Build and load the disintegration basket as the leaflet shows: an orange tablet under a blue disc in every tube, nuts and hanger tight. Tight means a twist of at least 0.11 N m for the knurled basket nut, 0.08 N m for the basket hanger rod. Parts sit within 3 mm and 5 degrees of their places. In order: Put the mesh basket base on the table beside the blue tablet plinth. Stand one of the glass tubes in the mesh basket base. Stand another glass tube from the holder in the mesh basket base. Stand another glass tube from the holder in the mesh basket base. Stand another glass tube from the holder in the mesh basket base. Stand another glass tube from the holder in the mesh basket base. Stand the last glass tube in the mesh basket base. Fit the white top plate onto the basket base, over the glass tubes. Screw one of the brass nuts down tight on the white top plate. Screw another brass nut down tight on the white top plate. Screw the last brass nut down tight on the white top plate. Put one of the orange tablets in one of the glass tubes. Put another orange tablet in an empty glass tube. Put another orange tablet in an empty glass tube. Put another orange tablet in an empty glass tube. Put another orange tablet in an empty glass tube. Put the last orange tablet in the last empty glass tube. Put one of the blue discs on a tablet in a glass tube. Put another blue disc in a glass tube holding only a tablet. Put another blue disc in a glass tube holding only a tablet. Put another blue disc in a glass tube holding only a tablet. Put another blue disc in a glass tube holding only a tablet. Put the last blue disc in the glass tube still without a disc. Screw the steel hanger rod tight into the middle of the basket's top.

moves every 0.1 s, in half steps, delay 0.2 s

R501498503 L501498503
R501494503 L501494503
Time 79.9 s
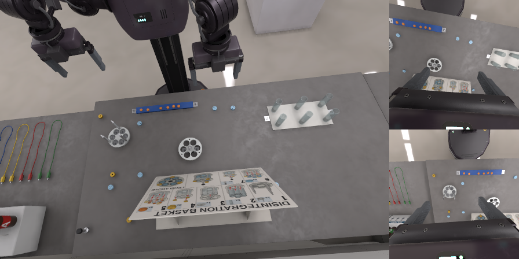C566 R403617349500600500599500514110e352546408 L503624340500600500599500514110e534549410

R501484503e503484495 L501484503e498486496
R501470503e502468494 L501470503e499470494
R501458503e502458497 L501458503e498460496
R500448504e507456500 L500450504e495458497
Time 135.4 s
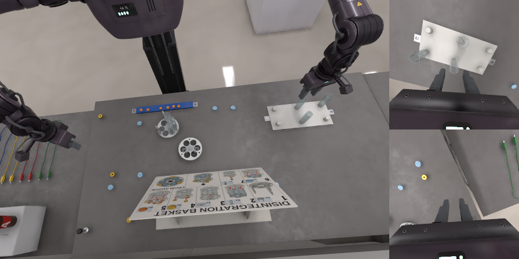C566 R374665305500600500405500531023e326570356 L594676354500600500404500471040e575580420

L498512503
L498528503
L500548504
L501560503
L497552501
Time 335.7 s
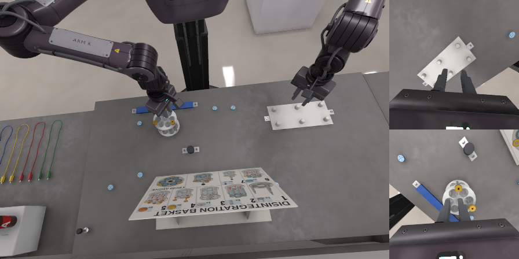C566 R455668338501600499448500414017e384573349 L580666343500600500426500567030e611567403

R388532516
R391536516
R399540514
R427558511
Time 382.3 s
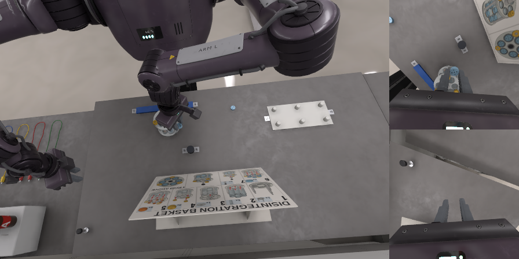C566 R384665278500600500452500588025e344573336 L470664322500600500448500415019e536565313

B491496500
B478489500
B466483500
B462482499
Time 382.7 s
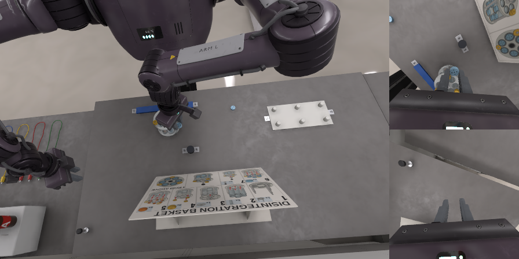C566 R382666281499600500452499588025e342573341 L468664325499600501448500415019e533565318

B467485499
B481491500
hold
L515506484502498501500
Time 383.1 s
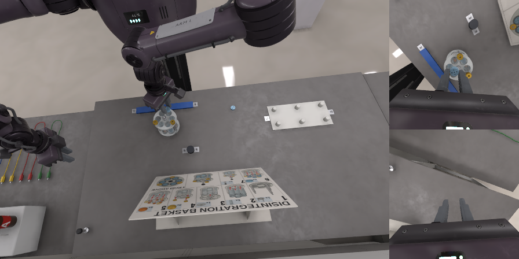C566 R371665298501600499452501588025e333573353 L457663341500600499447499415019e525565330

hold
hold
hold
hold
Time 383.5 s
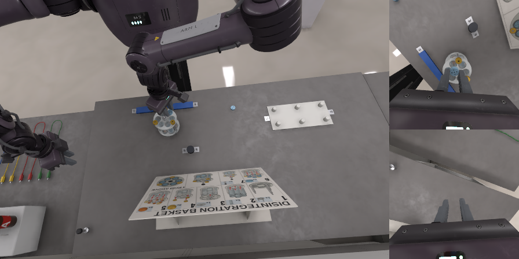C566 R374666293499600500452499588025e334573352 L460664337500600501448500414019e526565330

hold
hold
hold
hold
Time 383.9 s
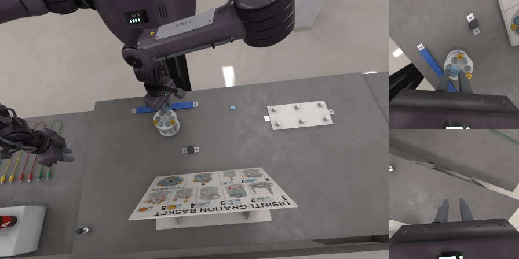C566 R372665295500600500452500588025e333573353 L458664339500600500448500415019e525565330

L500506504
L498514506
L500518504
L502520501
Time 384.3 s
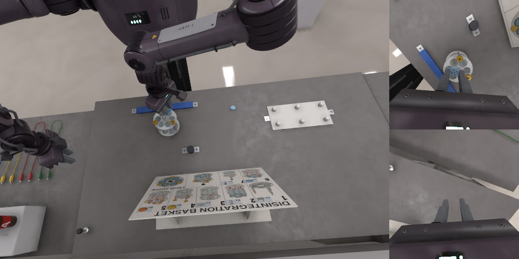C566 R373665295500600500452500588025e334573353 L459665338500600500448500415019e525565330

L503520499
L502520501
L501518503
L501516503
